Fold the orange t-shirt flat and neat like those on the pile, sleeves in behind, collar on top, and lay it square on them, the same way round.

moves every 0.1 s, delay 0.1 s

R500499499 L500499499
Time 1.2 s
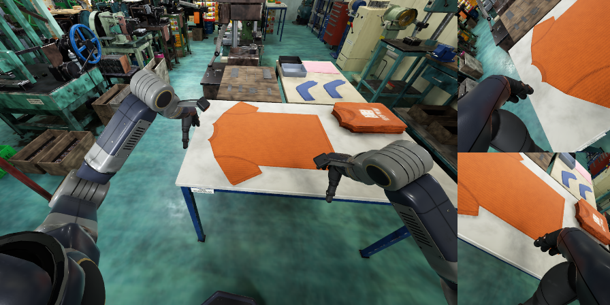C546 R575611328500600500516500599096t515488623i521606624m504606625r487607622l472604602e616604256 L470598367500600500484500401096t515512623i521394624m504394625r487393622l472396602e415594305 E510545

E496511
E485535
E472564
E464583
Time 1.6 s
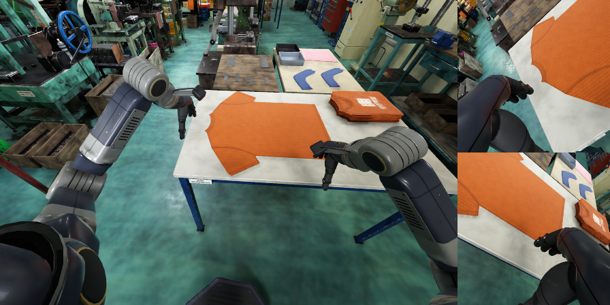C550 R571609331500600500513500599096t515488623i521606624m504606625r487607622l472604602e615602261 L466596366500600500487500401096t515512623i521394624m504394625r487393622l472396602e412592303 E508550

E466580
E477555
hold
hold
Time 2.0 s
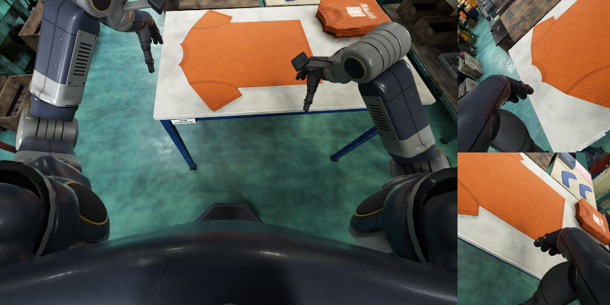C568 R558604344500600500500500600096t515488623i521606624m504606625r487607622l472604602e610596279 L448591365500600500500500400096t515512623i521394624m504394625r487393622l472396602e404587295 E501568

hold
hold
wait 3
B504496501
B511490502
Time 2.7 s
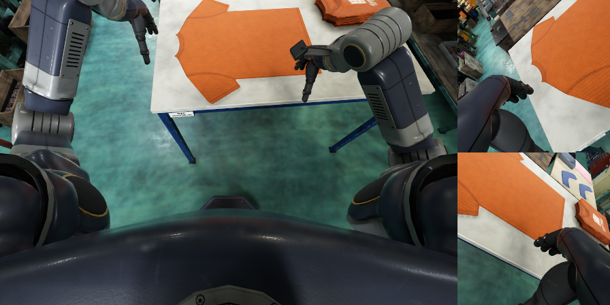C569 R557603344500600500499500600096t515488623i521606624m504606625r487607622l472604602e610596281 L447590364500600500501500400096t515512623i521394624m504394625r487393622l472396602e403586294 E500569

B519482504
B526474505
B533467506
R503501500 B538463507
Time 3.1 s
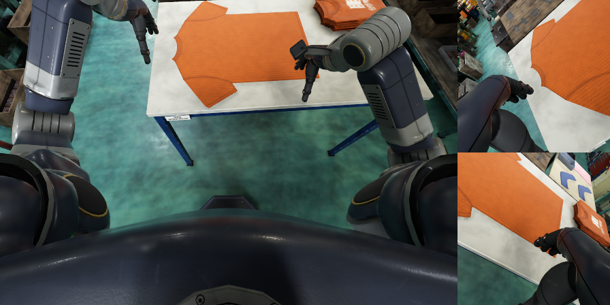C569 R557603345500600500499500600096t515488623i521606624m504606625r487607622l472604602e611596282 L448590365501600500501500400096t515512623i521394624m504394625r487393622l472396602e405586296 E500569

B542459509
B545456509
B547455509
B547456509
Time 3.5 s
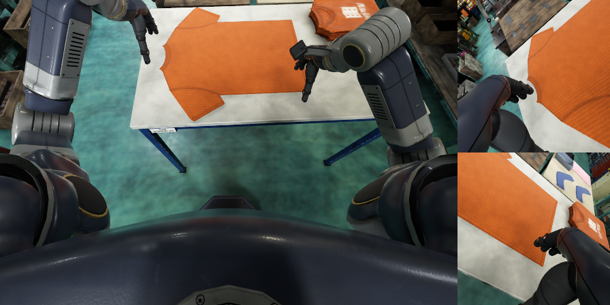C569 R557603345500600500499500600096t515488623i521606624m504606625r487607622l472604602e610596281 L447590365500600500501500400096t515512623i521394624m504394625r487393622l472396602e403586295 E500569

B545457509
B541460509
B537464508
B531470506
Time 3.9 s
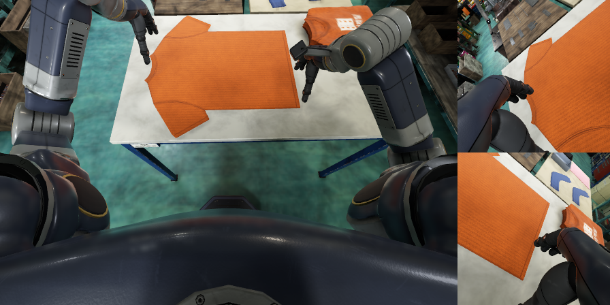C569 R556604344500600500499500600096t515488623i521606624m504606625r487607622l472604602e611596282 L447590364500600500501500400096t515512623i521394624m504394625r487393622l472396602e404586295 E500569

B524476504
B517483503
B509491502
hold
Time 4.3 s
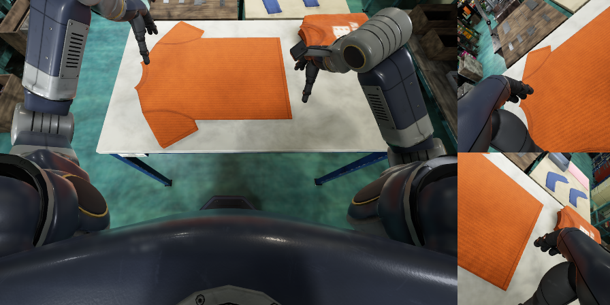C569 R556604344500600500499500600096t515488623i521606624m504606625r487607622l472604602e610596280 L447590364500600500501500400096t515512623i521394624m504394625r487393622l472396602e403586294 E500569

hold
R499502499t500501500r500499500l500499500 L497503494t500499500r500501500l500501500
R502507503t500506502i500497501m500498500r500497500l500498501 L499508493t500494502i500503501m500502500r500503500l500502501
R503511505t500503501m500497500 L499511490t500498501m500503500r500503500
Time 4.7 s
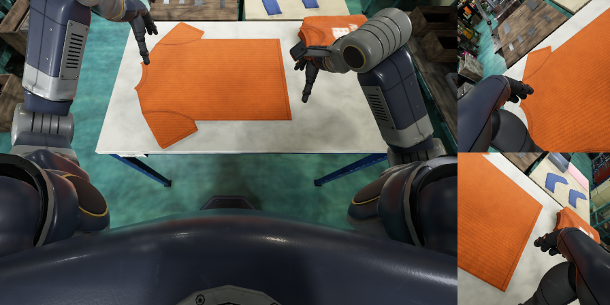C569 R557603344500600500499500600096t515488623i521606624m504606625r487607622l472604602e610596280 L447590364500600500501500400096t515512623i521394624m504394625r487393622l472396602e403587294 E500569

R503512505t500509502i500497501m500498500r500495500l500497502 L498514487t500496501i500503501m500504500r500504500l500501501
R502514504t500502500i500496500m500497500r500497500l500500501 L496517482m500500501r500504500l500503502
R502516504t500504501i500497501m500499500r500495500l500496502 L495519479t500490502i500504501m500501500r500505500l500504502
R502519505t500511502i500493502m500496501r500496500l500496502 L494522478t500496500i500505500m500505500r500505500l500503501
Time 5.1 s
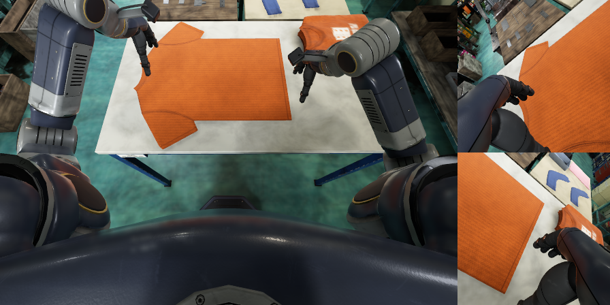C569 R557609347500600500499500600091t515496625i521601626m504604625r488601622l472602604e609599277 L446597358500600500501500400096t515508624i521397625m504397625r488398622l472398604e402593287 E500569

R503520506t500503500i500496500m500493500r500495500l500495502 L495525478m500508500r500505500l500503501
R504522507t500500499i500493499m500490500r500495500l500497502e497508490 L495528477i500503499m500504500r500505500l500504502e500523469
R503524506t500500498i500494498m500489499r500495500l500495502e497508490 L494530476t500496500i500507500m500507500r500505500l501508504e502523465
R503525506t500506499i500493499m500495500r500495500l500496501e496510490 L494531476t500494499i500505500m500504500r500505500
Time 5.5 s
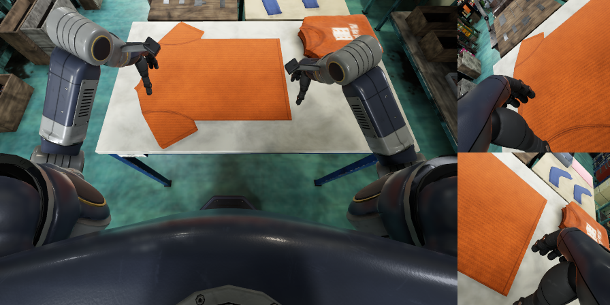C569 R559617349500600500499500600080t515502626i521595627m504598626r488597622l472594607e608604274 L444606350500600500501500400086t515503625i521403626m504402626r488404622l472402605e402604275 E500569

R503526505t500510500m500495500r500492500l500495501e494510490 L494533476t500493499i500508500m500508500r500505500l501508502
R502526505t500505500i500494500m500495500r500495500l500494501 L495534477t500491500i500504500m500505500r500505500l500504501
R502526505t500506500i500495500m500491500r500492500l500494500 L495534478t500494500i500508500m500508500r500509500l500505500
R502525504t500503500i500495500m500495500r500495500l500494500 L495533479t500492500i500505500m500505500r500505500l499505500e527521457
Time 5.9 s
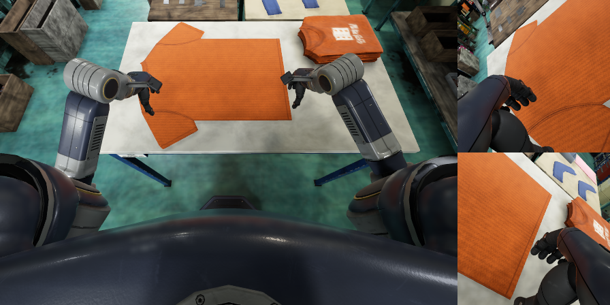C569 R560630353500600499499501600065t515507625i521587625m504588625r488588622l472588609e605608269 L441623339500600500501500400069t515495625i521412625m504410626r488411621l473412609e408615257 E500569

R502525503501500500500t500503500i500495500m500495500r500495500 L496532480t500498500i500505500m500505500r500505500l500505500e528517458
R502524502t500503500i500496500m500496500r500496500 L496531481t500497500i500505500m500505500r500504500e526512462
R501522502t500503500 L496529484t500497500m500505500l500501500e508501466
R500520502t500503500 L497527487m500504500e480485472
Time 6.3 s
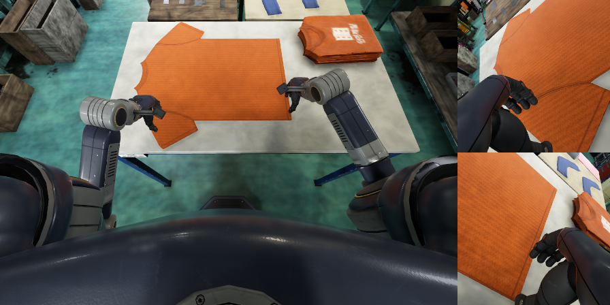C569 R561640355500600500499500600056t515510625i521581625m504582625r488583622l472582609e602612265 L440636331500600500501500400058t515489625i521417625m504416626r488417622l473417609e420623238 E500569

R500518501t500505500i500497500m500499500 L497526488m500501500e461473479
R500516500t500502500i500499500 L497524488500500500500t500492499i500505499m500503499e462472486
R500513500 L497520490t500498500i500502500m500501500e472477491
R501510500t500499500i500501500 L498515493t500501500i500499500e482484495
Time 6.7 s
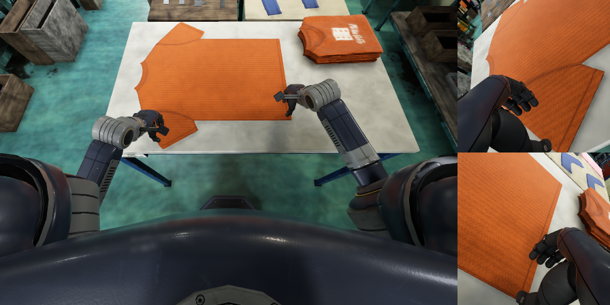C569 R561650356500600500499500600048t515515625i521578625m504579625r488580622l472582609e600614263 L438649325500600500501500400049t515485625i521421625m504420625r488420622l472418609e408614228 E500569

R501508500 L499511495e488489498
L500506496e494494500
R500501499
hold
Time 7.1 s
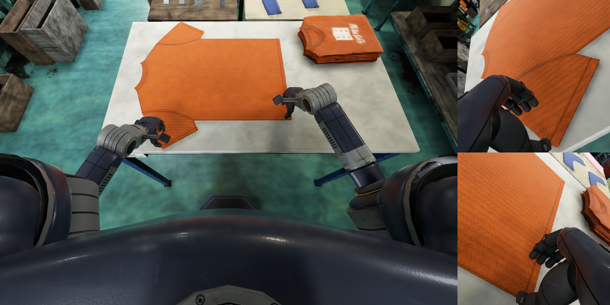C569 R561654356500600500499500600049t515514625i521579625m504579625r488580622l472582609e599615262 L438654323500600500501500400050t515486625i521421625m504421626r488420622l472418609e402609226 E500569

R500499499
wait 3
R501498499 L501499499
hold
hold
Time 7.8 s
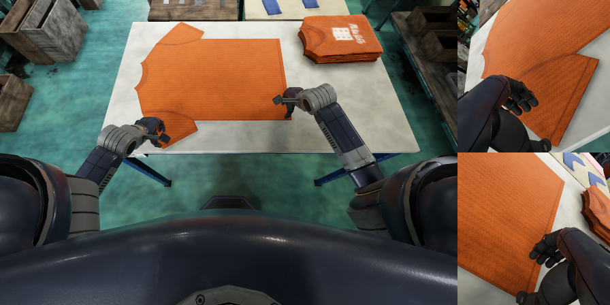C569 R561653356500600500499500600049t515514625i521579625m504579625r488580622l472582609e599615262 L438654323500600500501500400050t515486625i521421625m504421626r488420622l472418609e402609226 E500569

hold
R500502499 L500501500e497498503
R500504500 L500503500e494496504
R501506500 L500505500e493495504
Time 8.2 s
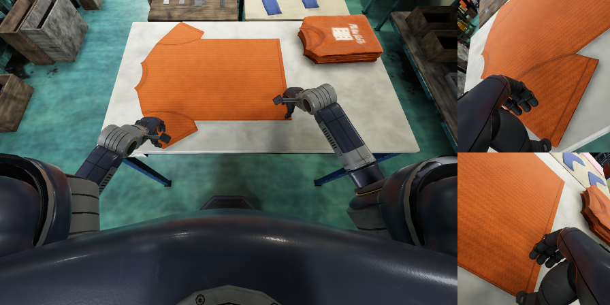C569 R561654356500600500499500600049t515514625i521579625m504579625r488580622l472582609e599615262 L438654323500600500501500400050t515486625i521421625m504421626r488420622l472418609e402608227 E500569

R501507500 L500507499e494495504
R501508499 L501508499e495496505
R500509499 L501508500e495496505
R500509500 L501508500e495496505
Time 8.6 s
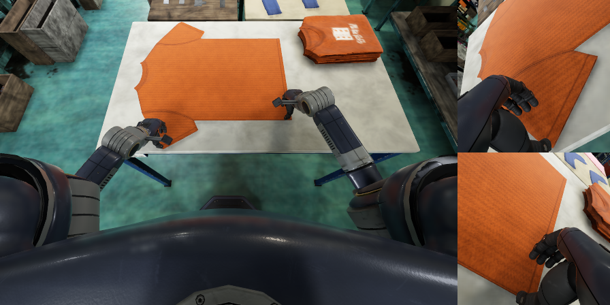C569 R562657356500600500499500600049t515514625i521579625m504579625r488580622l472582609e599616261 L438657323500600500501500400050t515486625i521421625m504421626r488420622l472418609e399606228 E500569

R500508500 L500508500e495496505
R500506499 L500506500e495496506
R500504499 L500504499e495496505
Le497497503
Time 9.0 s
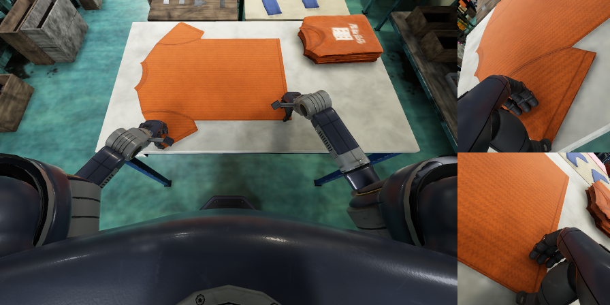C569 R562661357500600500499500600049t515514625i521579625m504579625r488580622l472582609e598617260 L438660324500600500501500400050t515486625i521421625m504421625r488420622l472418609e397604230 E500569

Rm500501500 L500502499m500499500
hold
hold
Rr500497500l500497500 Lt500499500r500503500l500503500
Rt500506499i500497500m500499500r500494500l500494500 Lt500493499i500503500m500501500r500506500l500506500
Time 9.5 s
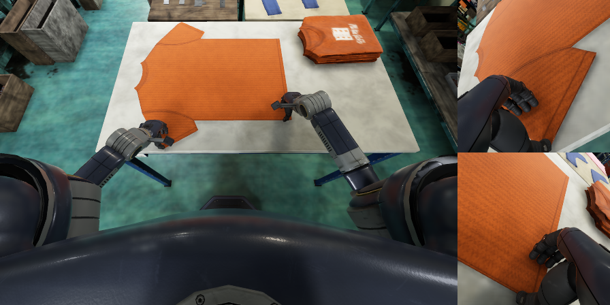C569 R562661357500600501499499600049t515514625i521579625m504579625r488580622l472582609e598617260 L438661324500600501501501400050t515486625i521421625m504421625r488420622l472418609e396603231 E500569

Rt500512498i500494499m500497500 Lt501487499i500506500m500503500r500506500
Rt501516497i500492499m500496499r500496500 Lt501483497i500509499m500505499
R501501499t501511499m500496500r500497500l500498500 Lt501488498m500505499r500504500l500503500
R501501499t500504500i500495500m500496500r500496500l500497500 Lt500495499m500505500r500505500l500505500
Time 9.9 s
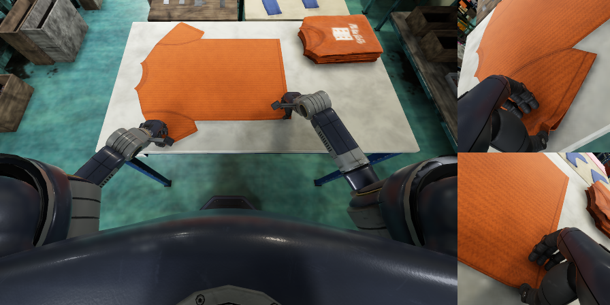C569 R562661357500600501499499600032t516527623i521573625m504576624r488574622l472576609e598617260 L438661324500600501501501400032t516473623i521426625m504425624r488426622l472424609e396603231 E500569

Rt500499501r500495500l500495500 Lt500502501i500503500r500505500l500505500
Rt499498501m500497501r500495500l500495500 Lr500504500l500504500
Rt499498501r500496500l500496500 Lt499504501r500503500l500503500
Rt499500500i500498500m500498500 Lt500501500i500502500m500502500r500503500l500503500
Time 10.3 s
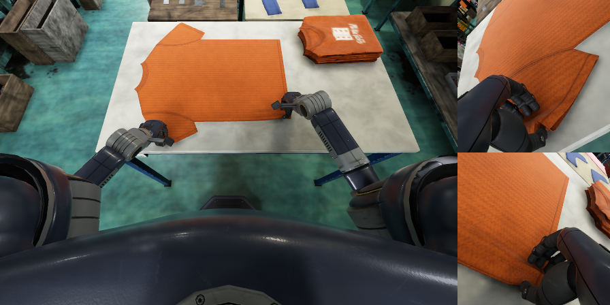C569 R562661357500600501499499600028t516528623i521571625m504573624r488569622l472571609e598617260 L438661324500600501501501400028t516472623i521429625m504428624r488431622l472429609e396603231 E500569

Rt500501500i500497500m500498500r500498500l500498500
Rt500503499i500497500m500498500r500498500l500498500 Lt500498500i500503500
Rt501507499i500495500m500497500 Lt500492499i500506500m500503500
Rt501512497i500493499m500496500l500498500 Lt501485496i500509498m500505499
Rt501517495i500490498m500494499r500498500 Lt502478493i500513497m500507499r500502500l500502500
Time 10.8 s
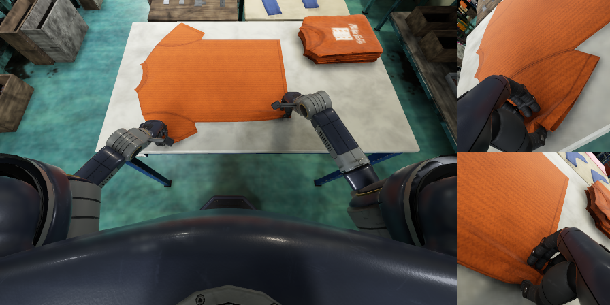C569 R562661357500600501499499600021t516531623i521567625m504569624r488566622l472568609e598617260 L439661324500600501501501400022t516469623i521433625m504431624r488434622l472432609e396603231 E500569

Rt501516494i500489497m500493499r500497500l500497500 Lt502481493i500512496m500507498r500503500l500503500
Rt501511496r500497500l500497500 Lt501489496i500508498m500506499r500504500l500504500
Rt501508497i500492498m500495499r500497500l500496500 Li500508498r500504500l500504500
Rt501507498r500497500 Lt501493498m500503500
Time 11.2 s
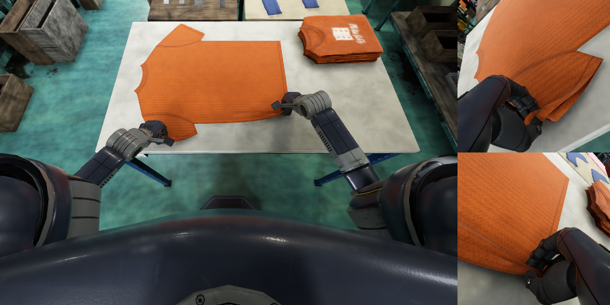C569 R562661357500600500499500600002t517544619i521561624m504563624r488562622l472564609e598617260 L438661324500600500501500400001t517455619i521439623m504439623r488437622l472435609e396603231 E500569

Rt501510496i499490497m500496499l501498500 Lt501491497i499510498m500503500r500503500l500503500
Rt501512495i499489497m500495499r500497500l501498500 Lt501490496i499510497m500504500r500503500l500503500
Rt501513495l500498500 Lt501488495i499512497r500503500l501503500
Rt501514494i499487496m500495499l500498500 Lt501486494i500513496m500504499r500503500l501503500
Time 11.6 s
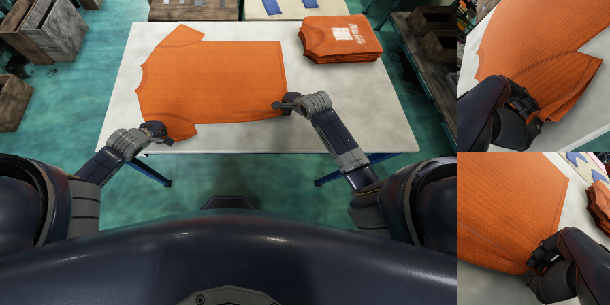C569 R562661357500600500499500600001t517544620i521560624m504561624r488560622l473562609e598617260 L438661324500600501501501400000t517455620i521440624m504441623r488441622l472439609e396603231 E500569

R500501499t501515493i499486495m500494498r500498500l500498500 Lm500504499
Rt502516493l500498500 Lt502484493i499514495m500505499r500502500l500502500
Rm500494498r500498500l500498500 Lr500502500l500502500
Ri500485495 Li499515495
Rt502516492m501493498r500498500l500499500 Lt502483492m500505498r500502500l500502500
Rt502517492l500499500 Li499516494
Ri500484494m501492497l500498500 Li499516494
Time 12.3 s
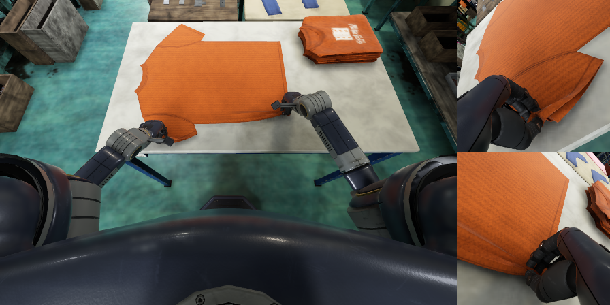C569 R562661357500600501499499600000t516545621i520560625m504560625r488556622l472558609e598617261 L438661324500600501501501400000t517455621i521440625m504444624r488446622l473444609e396603231 E500569

Rr500499500 Lm501505498r500501500l500501500
Lt502482492
Rt501518491 L500502499
Li499517494
Lm500506498r500501500l500501500
Lt501482491
Li498518493m500507497
Rr500499500 Lt501481490r500501500l500501500
hold
R500499497 L499500497498500500500e497497503
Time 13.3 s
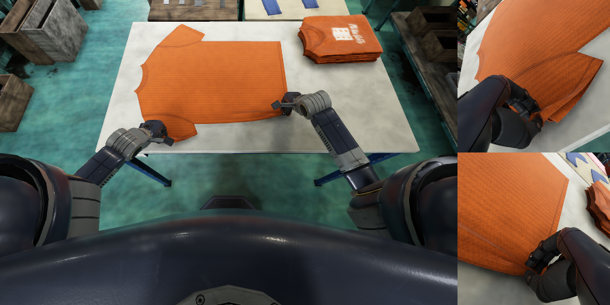C569 R562661357500600501499499600000t517545621i522559625m505559625r488555622l472556609e598617261 L439661324500600501501501400000t516455621i520440626m504445624r488448622l472446609e396603231 E500569

R500497494 L499498495e493492505
R500494491 L500495492498500501500e490489505
R500492489 L501492490497500500500e489487505
R500492487 L501492488497500500500e487484506
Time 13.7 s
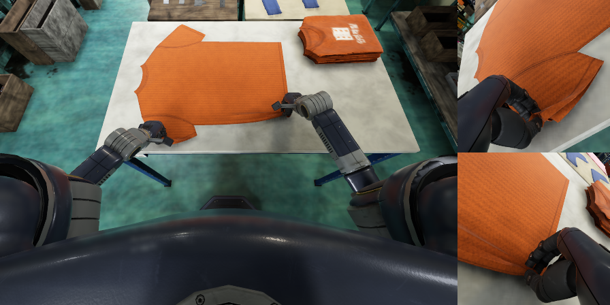C569 R562660355500600500499500600000t517545621i522559625m505559625r488554622l472556609e598617258 L438660322500600498501498400000t516455621i520440626m504445624r488448622l472446609e393600232 E500569

R501495485 L500494487497500500500e486480507
R500497483i498484494 L500496485496500500500e486479508
R500498482 L500497483495500500500e487479507
R500499480 L500498481495500500500e491484502
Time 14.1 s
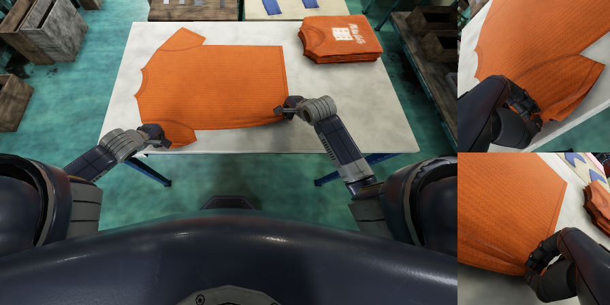C569 R562657349500600500499500600000t517545621i522559625m505559625r488554622l472556609e597618253 L439657316500600493501493400000t516455621i520440626m504445624r488448622l472446609e387592234 E500569

R500498479t502519491m500492497 L501498480495500500500e494488497
R500498478l500499500 L500498479495500500500e493485499
R501499478e506495482 L500498479495500500500e491480503
R501499478i499483494r500499500e513489485 L500499479495500500500e493483501
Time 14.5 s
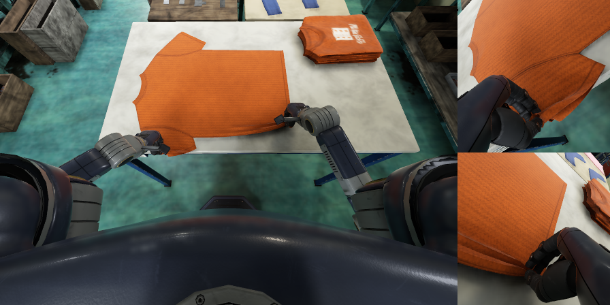C569 R562657340500600501499499600000t517545621i521559625m504559625r488554622l472556609e597619244 L439656308500599485501485401000t516455621i520440626m504445624r488448622l472446609e384585234 E500569

R501499478e519485487 L501499480496500500500e496488497
R500500479t502519491e521483490 L501499481496500500500e495486499
R500500480t502520491i500483493m500491497r500499500l500499500e519482492 L500499481496500500500e494483504
R501500483e515485493 L500500484496500500500e496486502
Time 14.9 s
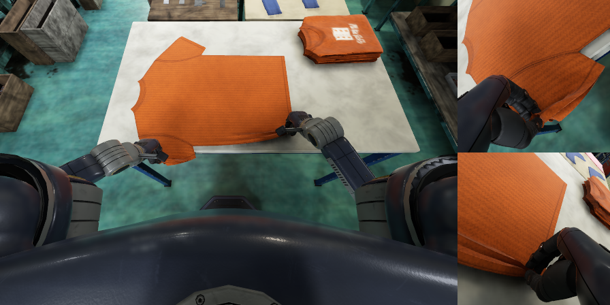C569 R562656331500600501499499600000t516545621i520559626m504558625r488553622l472555609e604613237 L439656299500598479501479402000t516455621i520440626m504445624r488448622l472446609e381579234 E500569

R501500485i500482493e512488493 L500500486497500500500e499491498
R500499488t502521490r500499500l500499500e510489496 L500500488498500500500
R500499491m501491496e508491498 L500500491
R500500494r500499500 L500500495499500500500
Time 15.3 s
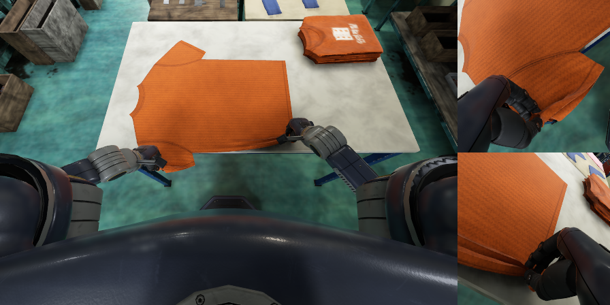C569 R562656325500600500499500600000t517545622i522559626m504558626r488552622l472554609e610607234 L439656293501597475501475403000t516455621i520440626m504445624r488448622l472446609e380574233 E500569

Ri498481493l501499500
Rm500491496
Rt501521489i498481492
Rt501522489m500491496r500499500 L500499499
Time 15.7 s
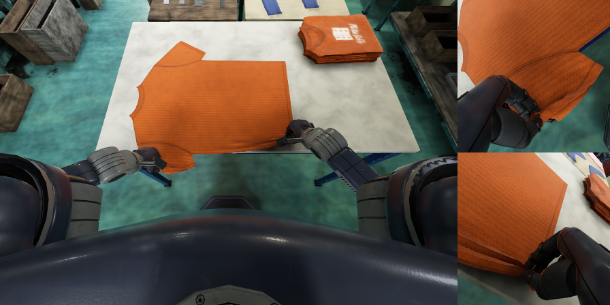C569 R562656323500600500499500600000t517545622i521559626m504557626r488551622l472553609e611606234 L439656292501596474501474404000t516455621i520440626m504445624r488448622l472446609e380574233 E500569

Ri499481492m501491496
Rt502522489
hold
R500499499 L500498500
R500498500499500500500e506495507 L500494501
R500497500498500500500e509492511 L500489502
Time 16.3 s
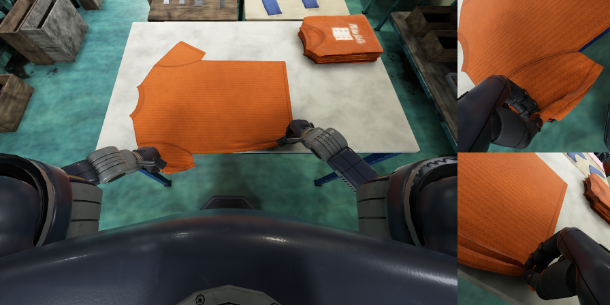C569 R562657323500600500499500600000t517545622i522559626m504557626r488550622l473553609e611606234 L439656292501596474501474404000t516455621i520440626m504445624r488448622l472446609e380574233 E500569

R500497500498500500500e509492511 L501486504499500500500
R500496501498500500500e507495511 L501485506
R500495501497500500500 L500483508499500500500
R500495501497500500500 L500481509
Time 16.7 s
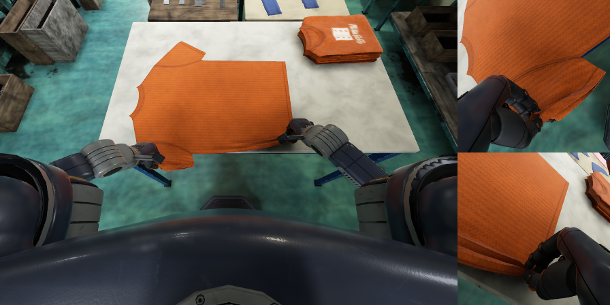C569 R562655324500600497499503600000t517545622i522559626m504557626r488550622l473553609e614603239 L439650294501596473501473404000t516455621i520440626m504445624r488448622l472446609e379570236 E500569

R501495502497500500500 L500479511499500500500
R501495503496500500500 L501478514498500500500
R500495504496500500500 L501478517
R500495505496500500500 L501479520499500500500
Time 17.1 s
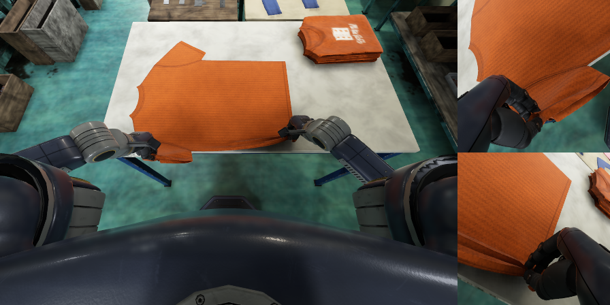C569 R562653325500600492499508600000t517545622i522559626m504557626r488550622l473553609e615602244 L439642298501596471501471404000t516455621i520440626m504445624r488448622l472446609e377565243 E500569

R501495505495500500500 L500480522498500500500
R501495507495500499500 L500480526498500500500
R500495509494500499500e496504520 L501480532498500500500e503487532
R500495511493500500500e494505521 L501481537497500500500e505487536
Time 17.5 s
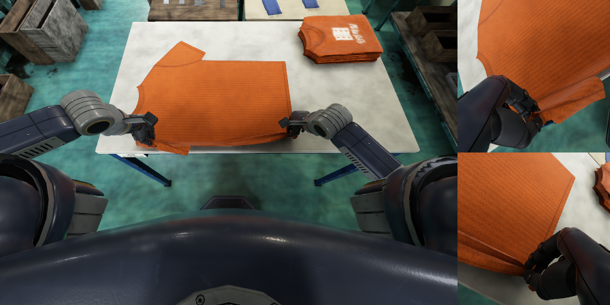C569 R562651327500599485499515599000t517545622i522559626m504557626r488550622l473553609e615602251 L439633308501595469501469405000t516455621i520440626m504445624r488448622l472446609e377560253 E500569

R500495513493500501500 L501481542497500500500e508490538
R501496513493500500500 L501484545498500500500e510493538
R501497513493500500500l500499500 L501488545498500500500e512497537
R501498513493500500500 L501495544497500500500e514500536
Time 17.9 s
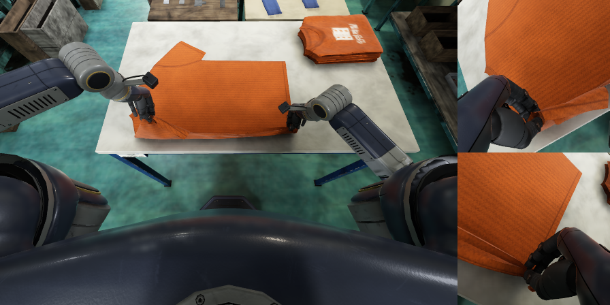C569 R562649332500597475499525597000t517545622i522559626m504557626r488550622l473553609e614602261 L439625325501593464501464407000t516455621i520440626m504445624r488448622l472446609e380555269 E500569

R501500513493500500500 L501502543497500500500e518504537
R500502513493500500500 L501508543497500500500t502480490e520506536
R500502513493500500500 L500514543497500500500
R501503512493500500500 L500517540497500500500
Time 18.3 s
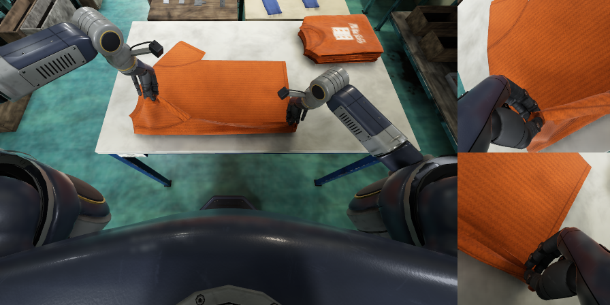C569 R562649338501593463499537593000t517545622i522558626m504557626r488550622l473552609e612599272 L439624347501591459501459409000t516455621i520440626m504445624r488448622l472446609e387556285 E500569

R501504511493500500500 L500519536496500500500
R500504509493500500500 L500520531497500501500
R500504507494500500500 L500519526498499501500e525510524
R500504506494500500500 L500519522498499500500e523510519
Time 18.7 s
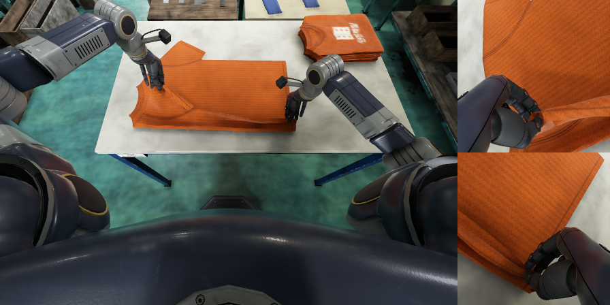C569 R562650343501588452499548588000t517545622i522558626m504557626r488550622l473552609e609597281 L439632363501588453501453412000t516455621i520440626m504445624r488448622l472446609e398562298 E500569

R500505506494500500500 L500519519498500500500e523511517
R500505505495500500500 L500520516498500500500
R500504504495500500500 L501519514498500500500
R500504503495500500500 L501519511
